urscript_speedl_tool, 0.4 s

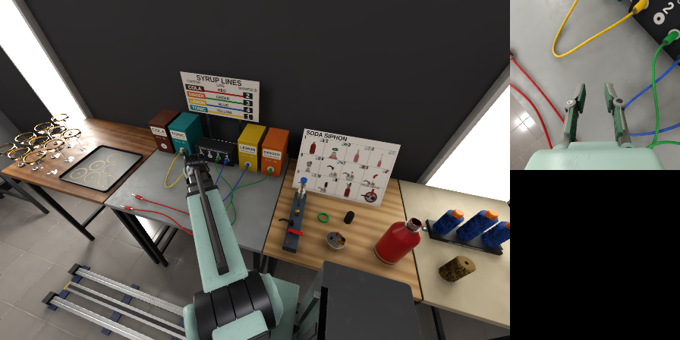R -292 745 694, -29 84 46, 84 -1 55, 33. Base. Head -73 45. Camera 857, 0 71 71, 100 0 0

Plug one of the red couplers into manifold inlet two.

speedl(in_tool([0.086, -0.236, 0.067, 0.37, 0.05, -0.54]), a=5)
rq_move(168)
set_base([0.000, 0.000, 0.000])
set_head([0.00, 0.00])
